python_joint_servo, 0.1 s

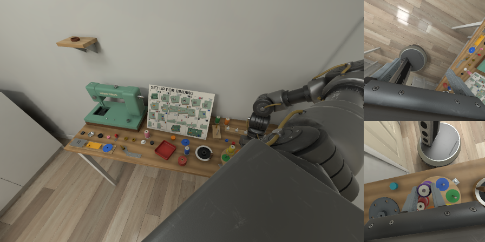R joints 35 95 -80 115 -58 10 155, 154 -508 115, -29 33 -90, 76 65 -1, 30. L joints 151 40 -123 131 -69 40 -134, 380 280 481, 0 0 -100, 78 -62 0, 110. Torso joints 806. Base. Camera 112 -50 742, 53 -43 -73, -63 -78 0
right.servo_j([0.611, 1.664, -1.392, 2.014, -1.016, 0.175, 2.700])
right.gripper.move(0.030)
left.servo_j([2.643, 0.700, -2.145, 2.279, -1.201, 0.706, -2.333])
left.gripper.move(0.110)
torso.move(0.806)
base.move(0.000, 0.000, 0.000)

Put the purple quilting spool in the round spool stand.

right.servo_j([0.595, 1.644, -1.411, 1.993, -0.978, 0.167, 2.695])
right.gripper.move(0.020)
left.servo_j([2.644, 0.702, -2.146, 2.281, -1.201, 0.706, -2.333])
